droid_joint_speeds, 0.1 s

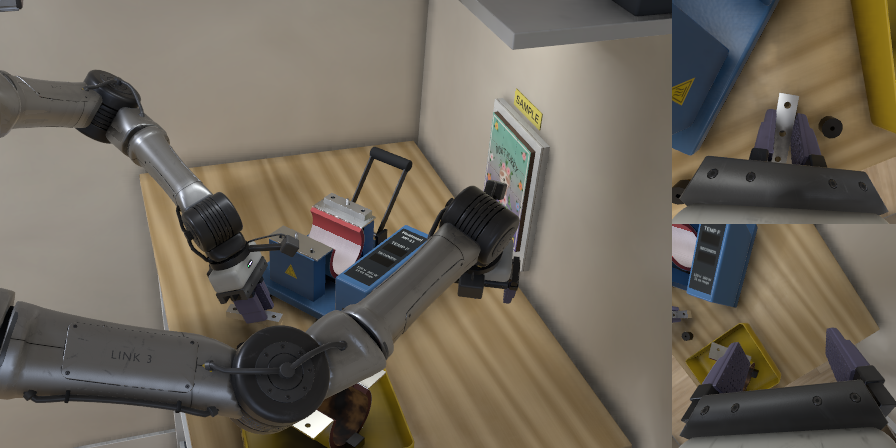R joints 70 11 -52 55 -111 79 -33, 715 -56 235, 20 44 -88, 91 -41 0, 94. L joints 52 50 -85 116 -139 61 43, 455 183 47, 35 -21 -91, -50 -87 0, 21. Torso joints 523. Camera 275 -979 1003, 21 80 -56, 97 -25 2

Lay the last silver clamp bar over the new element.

[0.00, -0.01, 0.00, -0.01, 0.00, -0.01, -0.01, 0.00, 0.23, 0.08, -0.03, 0.17, 0.18, 0.12, 0.03, 1.00, 0.003]
